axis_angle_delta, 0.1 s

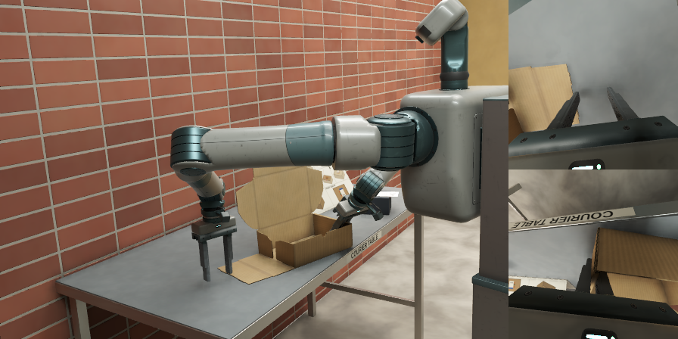R 573 -138 37, 64 -4 -77, 5 100 -1, 9. L 605 350 31, 0 0 -100, 5 100 0, 68. Base. Camera -583 1151 624, 76 -62 -20, -64 -77 -6

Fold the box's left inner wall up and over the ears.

right position: 0.0 0.0 0.0; rotation: 0.55 -0.17 0.82 0.1; gripper: 0.5
left position: 0.2 -0.3 -1.7
base: 0.0 0.0 0.0
